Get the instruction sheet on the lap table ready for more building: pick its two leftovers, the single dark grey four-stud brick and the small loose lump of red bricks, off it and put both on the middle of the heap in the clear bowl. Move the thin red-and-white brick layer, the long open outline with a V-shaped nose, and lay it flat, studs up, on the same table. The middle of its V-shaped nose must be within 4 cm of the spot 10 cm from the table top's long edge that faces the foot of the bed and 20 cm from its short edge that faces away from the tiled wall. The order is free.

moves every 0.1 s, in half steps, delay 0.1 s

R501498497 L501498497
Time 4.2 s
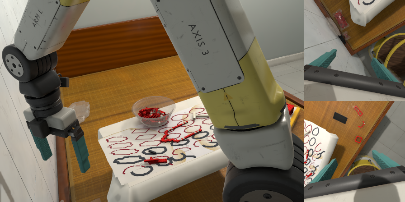C530 R628595435500600500590500457110e624506349 L438610369500600500590500457110e500490336

L503502503500498500500
L509508511500494500490
L518520529500486500500
L528532549500478500481
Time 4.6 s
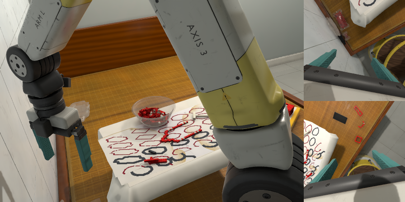C530 R628595435500600500590500457110e624506350 L439612372500600500592500460102e500490336

L537542565500472500500
L543546573500468500491
L546550576501466502500
L544550577503466501491
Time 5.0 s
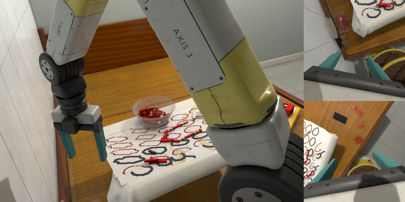C530 R628595435500600500590500457110e624506350 L447621387500600499598500482082e496493343

L544548577502466499500
L544548577500464500491
L545550579501466502500
L544550577503466501492
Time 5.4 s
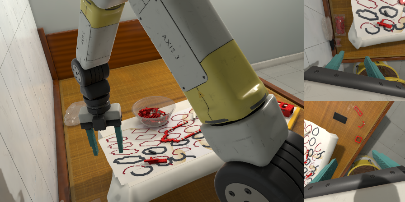C530 R628595435500600500590500457110e624506349 L457633405500600499600500508064e494499356

L544548577502466499500
L544548577502466499491
L545550579501466502500
L544550577501466502491
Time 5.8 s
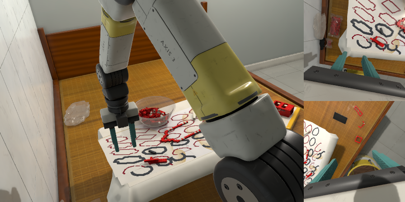C530 R628595435500600500590500457110e624506349 L467645422500600500594500534047e494507371

L544550577502466499500
L543550575502466499492
L543556573501466502500
L539562569501466502500
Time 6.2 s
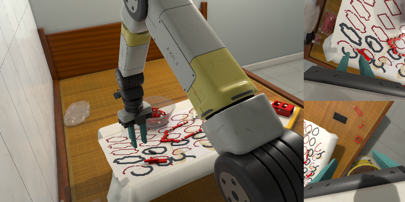C530 R628595435500600500590500457110e624506349 L476656440500600499582500557030e499519387

L532566558503468501500
L527566545503470501500e512566547
L519554531502476499500e508556536
L509538518502484499500e508540525
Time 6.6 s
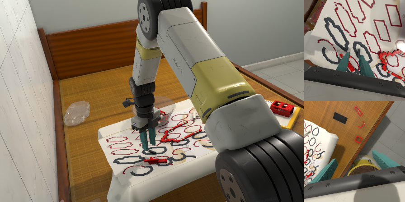C530 R628595435500600500590500457110e624506349 L483671452500600499566501575030e504533400

L505520507503490501500e505522513
hold
hold
hold
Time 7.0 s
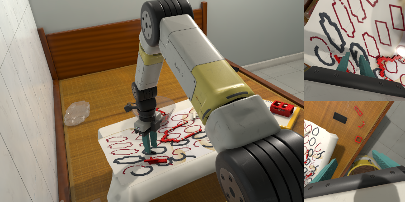C530 R628595435500600500590500457110e624506349 L484675454500600500561500579030e505538403

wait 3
L501496497
L500494496
hold
L501498497
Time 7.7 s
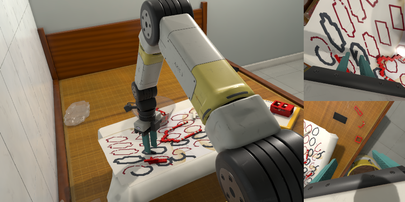C530 R628595435500600500590500457110e624506349 L484675454500600500561500579030e505538403

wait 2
L502502499
L502508499500498500500
L502510499500496500500
L502508499500496500500
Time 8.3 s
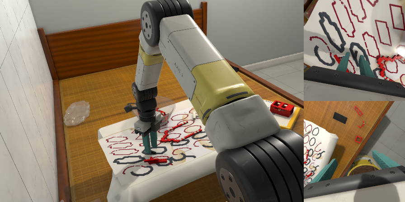C530 R628595435500600500590500457110e624506349 L484676454500600500561500580030e505539403

L502508499
L501508497
L499508498
L499508498
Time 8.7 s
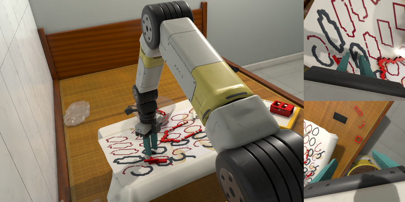C530 R628595435500600500590500457110e624506349 L484679454500600500559500581030e505540404

L501508497
L501508497
L501508497
L501498497
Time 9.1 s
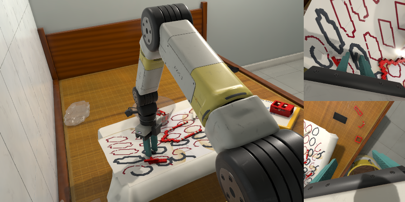C530 R628595435500600500590500457110e624506349 L484680454500600500559500581030e505542405

hold
hold
hold
hold
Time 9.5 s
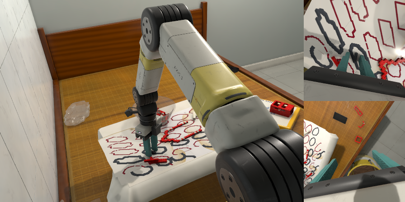C530 R628595435500600500590500457110e624506349 L484680454500600500559500581030e505542405

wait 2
L501496497500500500490
L501496497500500500490
L502496499500500500470
hold
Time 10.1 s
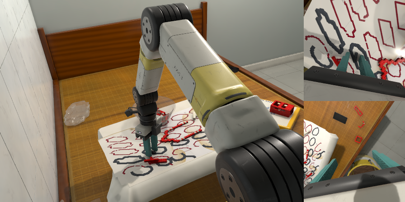C530 R628595435500600500590500457110e624506349 L484680454500600500559500581030e505542405

L499498498
hold
hold
hold
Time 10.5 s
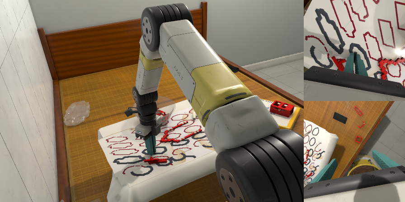C530 R628595435500600500590500457110e624506349 L484680454500600500559500581007e505542405

hold
hold
L502486499
L501472502
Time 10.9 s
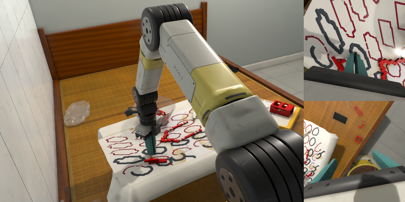C530 R628595435500600500590500457110e624506349 L484680454500600500559500581007e505542405

L502452514500498500500
L503438529502494499500
L504430548504488500500
L504430563505484502500
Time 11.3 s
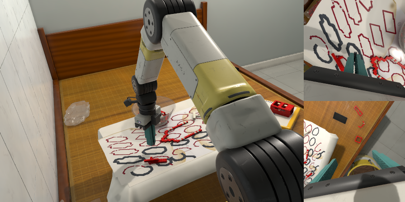C530 R628595435500600500590500457110e624506349 L484669459500600501556499583007e507537403

L505436576505484502500
L506446584507484501500
L507464592512484502500
L505480597514484503500
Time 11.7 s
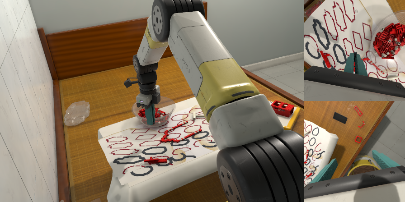C530 R628595435500600500590500457110e624506349 L485656477499600506546496589007e512537405

L506492599513486501500
L507500598513486501500
L506518590514488503500
L505534576512490502500
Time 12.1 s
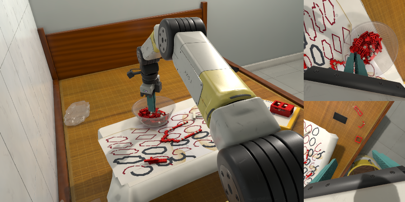C530 R628595435500600500590500457110e624506349 L487656499496599514535488593007e514551411

L502544547509494501500
L499546520
L500536506
L502524499
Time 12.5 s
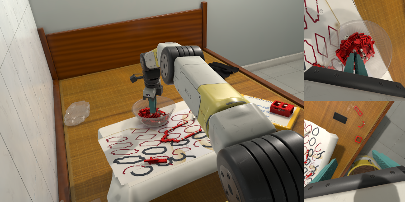C530 R628595435500600500590500457110e624505349 L487665509495598518532484593007e514571415

L502510495
L500502496
hold
hold
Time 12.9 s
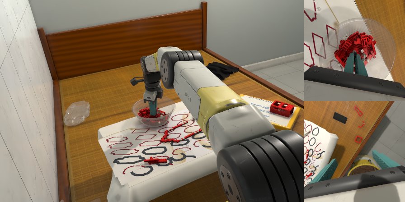C530 R628595435500600500590500457110e624505349 L487668509495598519532484593007e514574415

hold
L502496495
L502496495500500500513
hold
hold
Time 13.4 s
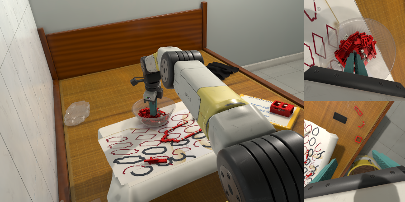C530 R628595435500600500590500457110e624506349 L487668509495598519532484593007e514574415

hold
hold
hold
L501492493
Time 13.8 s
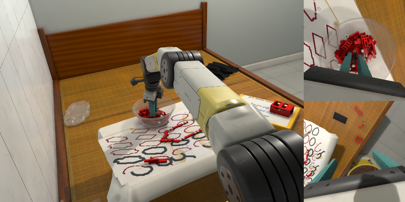C530 R628595435500600500590500457110e624506349 L487668509495598518532484593020e514574415

L502480488500498500500
L503462480497494499500
L502444469495490498500
L502440447495488498503
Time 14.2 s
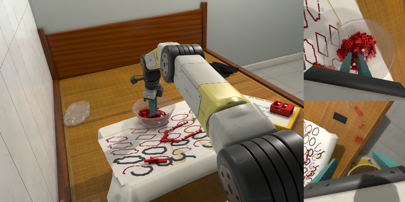C530 R628595435500600500590500457110e624506349 L487664507495598518530485594020e515568415

L504452421492486497500
L508470402492486497506
L507488396492486497500
L507500394492486497504
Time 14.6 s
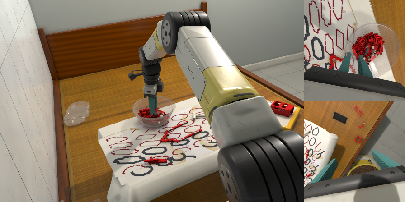C530 R628595435500600500590500457110e624506349 L488654492496599513520488597026e517544409

L507508394492486497500
L505516396492486497503
L506524398492486497500
L506530398490486497503
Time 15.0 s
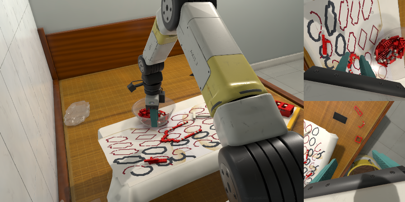C530 R628595435500600500590500457110e624506349 L490656469497600508509493599033e518530402

L505534401490486497500
L504536410492486497500
L505540422495488498500
L505540442497494497500
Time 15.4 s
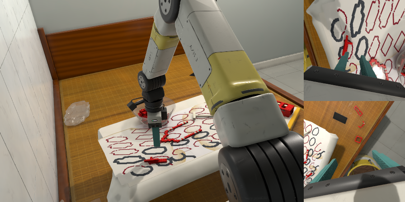C530 R628595435500600500590500457110e624506349 L491664448499600502498498600036e516526399

L504530466497498499500
L500518485500500500503
L502506495500500500500
hold
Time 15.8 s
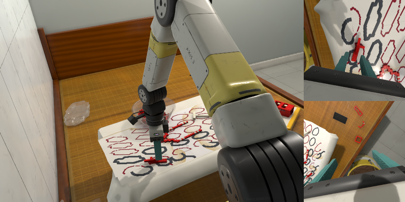C530 R628595435500600500590500457110e624506349 L491671440500600500496500600036e514528400

hold
hold
hold
hold
L502508499
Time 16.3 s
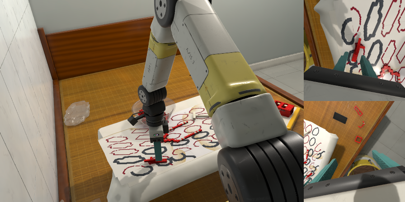C530 R628595435500600500590500457110e624506349 L491672440500600500495500600039e514528400

L501518502500502500500
L501526502500504500500
L501530502502504499500
L501528502
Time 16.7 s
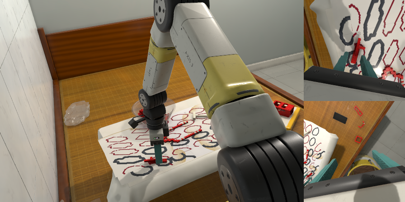C530 R628595435500600500590500457110e624506349 L492676440500600500497500600039e513531402

L501520497
L501508497
hold
hold
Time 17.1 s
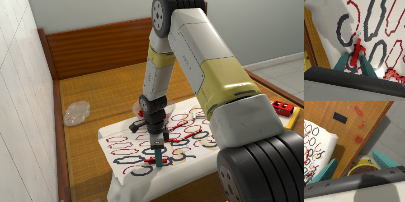C530 R628595435500600500590500457110e624506349 L491680441500600500498500600039e512535403

L501498497500500500471
hold
hold
hold
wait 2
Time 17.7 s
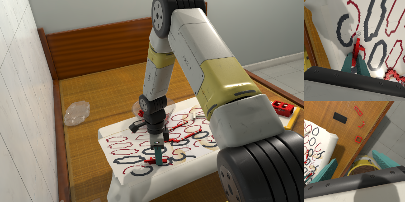C530 R628595435500600500590500457110e624506349 L491680440501600500498500600015e512535403

hold
L502498499501500502494
L502498499501500502504
hold
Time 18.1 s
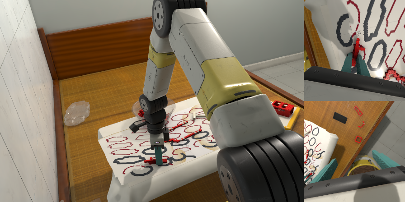C530 R628595435500600500590500457110e624506349 L492680441500600500498500600015e512535404

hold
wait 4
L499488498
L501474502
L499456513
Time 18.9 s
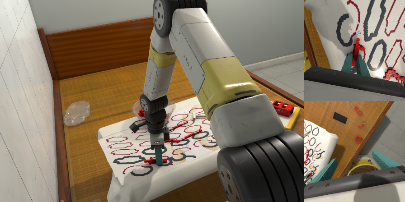C530 R628595435500600500590500457110e624506349 L492680441500600500498500600015e513534403

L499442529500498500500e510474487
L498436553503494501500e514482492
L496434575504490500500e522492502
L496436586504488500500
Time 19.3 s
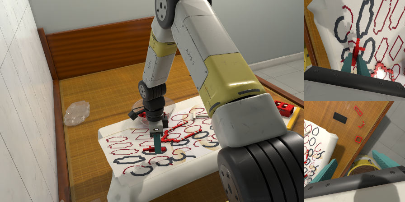C530 R628595435500600500590500457110e624506349 L491668448499600501496499600016e515528401

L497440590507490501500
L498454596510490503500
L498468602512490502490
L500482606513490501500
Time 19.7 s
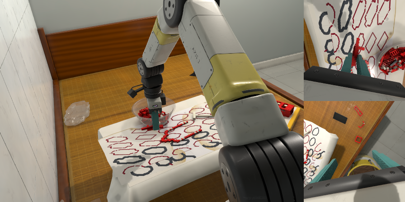C530 R628595435500600500590500457110e624506349 L490656468498600506487494599016e519530403

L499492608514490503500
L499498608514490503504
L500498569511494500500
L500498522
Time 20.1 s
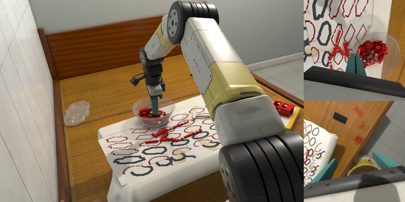C530 R628595435500600500590500457110e624506349 L490654493496599514480486597002e521544410

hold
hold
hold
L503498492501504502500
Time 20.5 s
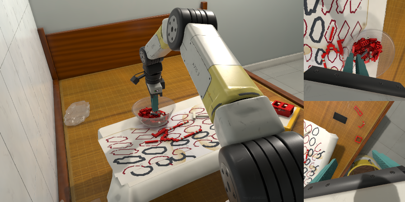C530 R628595435500600500590500457110e624505349 L490654496497599516479484596010e520546411

L506498487501512502510
L508496477502520504500
L508498471501526508509
L512498467502532510500
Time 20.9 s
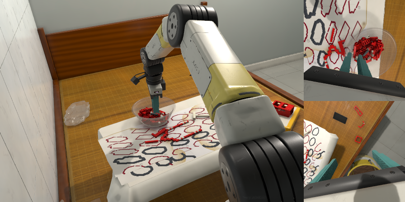C530 R628595435500600500590500457110e624506349 L491654493496598517488483598020e520543409

L512498467503534507508
L512496467503534507500
L512498465501532508509
L514498464502532510500
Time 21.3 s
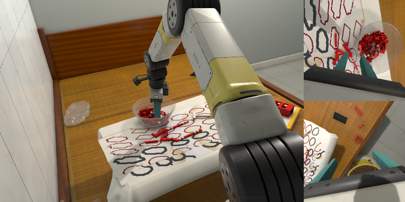C530 R628595435500600500590500457110e624506349 L493654486495598520514481597037e521534406

L514498466504534509509
L511500469503534507500
L508502473501532508508
L508506477501532508500
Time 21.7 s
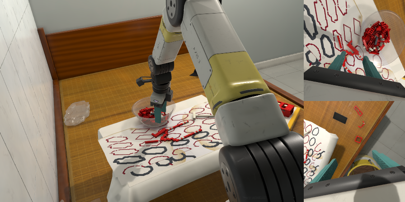C530 R628595435500600500590500457110e624506349 L496654480493597524539480590055e520528401

L507512484501534508506
L500528496503534507500
L499544507503532507505
L494550517504532509500
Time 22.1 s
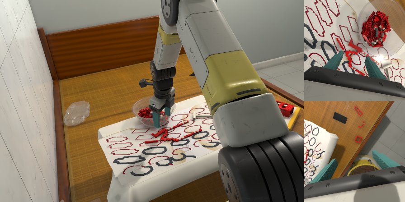C530 R628595435500600500590500457110e624506349 L497658477494596527562483576069e516528401

L492550523503530507500
L494538517502522506500
L496524510502514504500
hold
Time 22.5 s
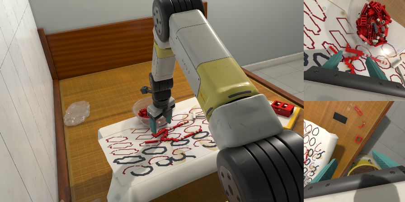C530 R628595435500600500590500457110e624506349 L495669481495595529578486561074e512537405

L499500498501502502503
hold
hold
L499498498
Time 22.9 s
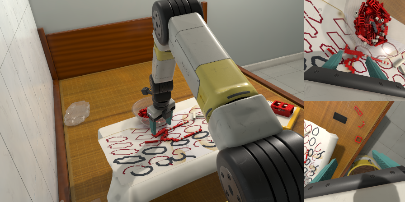C530 R628595435500600500590500457110e624506349 L495670482494595530580486558074e512538405

hold
hold
hold
L498508501499498498497
L495518504497498499500
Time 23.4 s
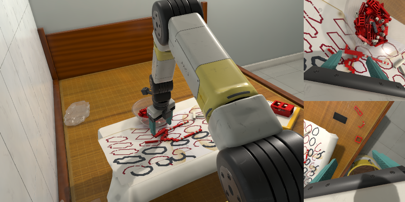C530 R628595435500600500590500457110e624506349 L495671482494595530580486558077e512538405

L496522506496498502500
L499524507498498501500
L498522505
L497518503
